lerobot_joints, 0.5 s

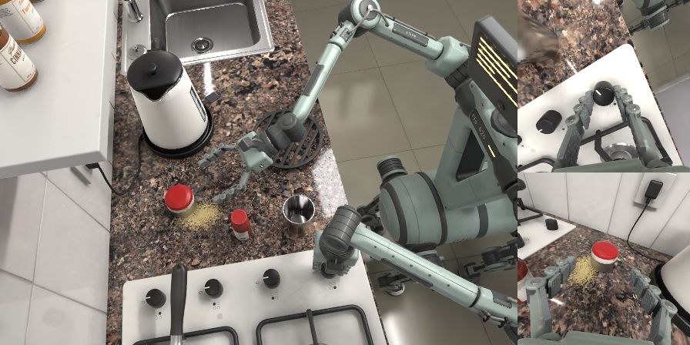R joints 120 19 -121 82 -130 37 84, 815 -5 73, 90 22 -38, 24 -97 0, 99. L joints 128 43 -114 86 -64 96 -70, 569 248 38, 0 0 -100, -95 31 0, 38. Torso joints 232. Camera 700 476 940, -1 -49 -87, -99 15 -7
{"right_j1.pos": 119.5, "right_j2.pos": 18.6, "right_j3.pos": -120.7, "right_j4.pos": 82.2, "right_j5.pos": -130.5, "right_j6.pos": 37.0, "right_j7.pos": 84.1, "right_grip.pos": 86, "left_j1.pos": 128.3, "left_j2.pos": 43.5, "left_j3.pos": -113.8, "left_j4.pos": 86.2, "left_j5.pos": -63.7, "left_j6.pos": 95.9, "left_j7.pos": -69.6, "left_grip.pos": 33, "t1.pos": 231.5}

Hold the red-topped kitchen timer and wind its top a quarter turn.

{"right_j1.pos": 114.5, "right_j2.pos": 15.1, "right_j3.pos": -120.5, "right_j4.pos": 73.9, "right_j5.pos": -131.1, "right_j6.pos": 33.9, "right_j7.pos": 82.3, "right_grip.pos": 86, "left_j1.pos": 128.3, "left_j2.pos": 43.4, "left_j3.pos": -113.8, "left_j4.pos": 86.2, "left_j5.pos": -63.7, "left_j6.pos": 95.9, "left_j7.pos": -69.6, "left_grip.pos": 54, "t1.pos": 231.6}
